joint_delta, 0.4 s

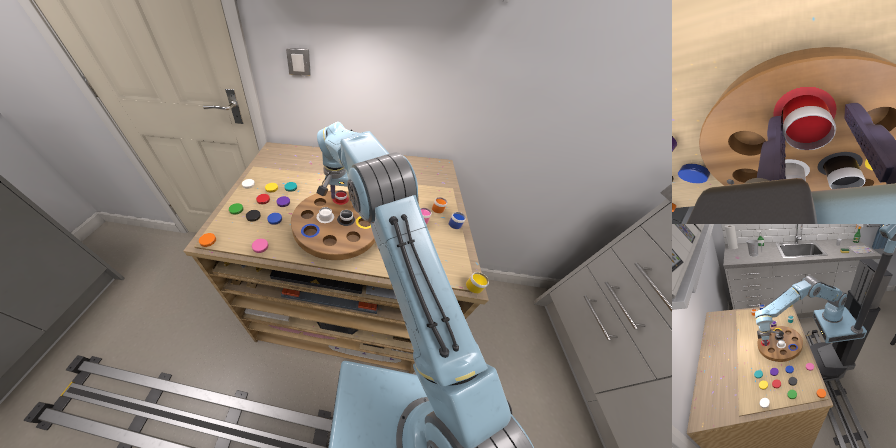R joints -33 52 -10 59 -16 82 1, 638 314 55, 0 -1 -100, -1 -100 1, 52. Torso joints 455. Base. Camera 19 199 582, 67 12 -73, 18 -98 0

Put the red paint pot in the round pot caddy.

R499492498482487532490499
